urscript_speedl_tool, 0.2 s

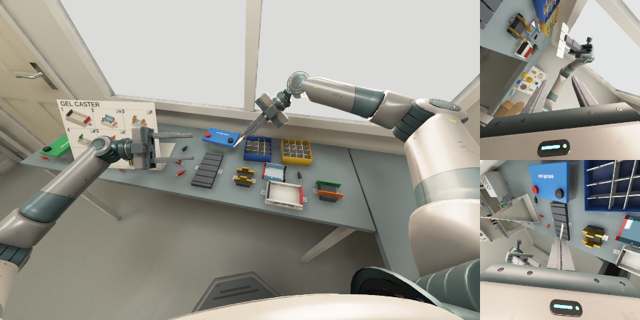R 17 412 506, -70 69 -17, 69 59 -43, 1. L -164 358 383, 100 0 6, -4 -71 71, 60. Camera 598, 0 74 67, 100 0 0

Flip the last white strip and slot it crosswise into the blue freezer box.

speedl(in_tool([0.103, 0.006, -0.013, -0.61, 0.28, -0.21]), a=5) # right
rq_move(255) # right
speedl(in_tool([0.000, 0.000, 0.000, 0.00, 0.00, 0.00]), a=5) # left
rq_move(135) # left
